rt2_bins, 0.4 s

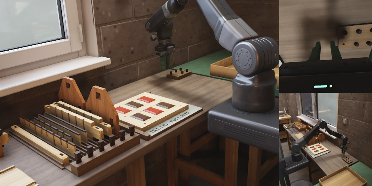R 658 -226 876, 0 1 -100, 0 -100 -1, 25. Base. Camera -434 1043 1359, 67 -66 -35, -71 -70 -6

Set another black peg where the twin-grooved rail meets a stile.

0 137 84 127 128 128 128 196 128 128 128
